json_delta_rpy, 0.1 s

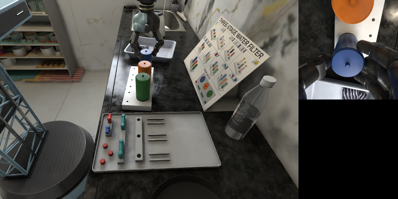R 686 94 148, 0 -1 -100, -99 12 0, 55, tips 0 -41 176, 30 22 178, 0 37 178, -30 22 178. Base. Camera 618 -618 516, 9 72 -69, 99 -10 3

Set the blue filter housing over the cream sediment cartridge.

{"arm": {"rotation": {"roll": 0.0, "pitch": 0.0, "yaw": -11.3}, "grip": 0.26}}
